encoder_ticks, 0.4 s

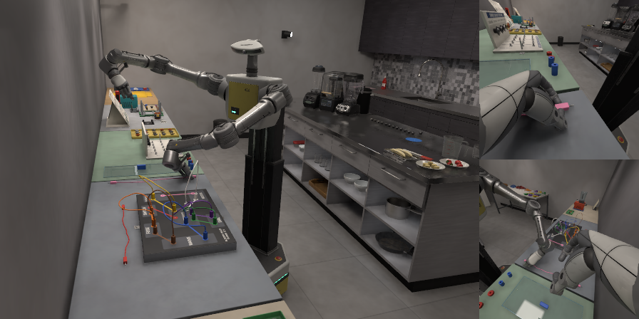R joints 85 86 -73 79 147 -91 -40, 554 -430 421, -41 19 -89, 42 91 1, 14, tips 16 29 122, 18 73 123, 7 47 80, -11 44 71. L joints 67 6 -87 69 123 -71 -46, 382 -128 3, -53 31 -79, 50 86 0, 1, tips 18 -37 121, 19 -61 123, 7 -46 79, -11 -44 70. Torso joints 845. Base. Camera 1652 1312 759, -72 -62 -32, -66 75 4
3012,3027,1219,2945,3722,1008,1595,14,16,29,122,18,73,123,7,47,80,-11,44,71,2814,2113,1057,2829,3453,1241,1522,1,18,-37,121,19,-61,123,7,-46,79,-11,-44,70,845,0,0,2048

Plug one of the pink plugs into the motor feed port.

3013,3028,1220,2946,3722,1008,1595,14,16,29,122,17,73,123,6,47,81,-11,43,71,2826,2133,1064,2865,3456,1242,1539,0,22,-70,105,26,-33,101,7,-47,74,-11,-44,66,845,0,0,2048
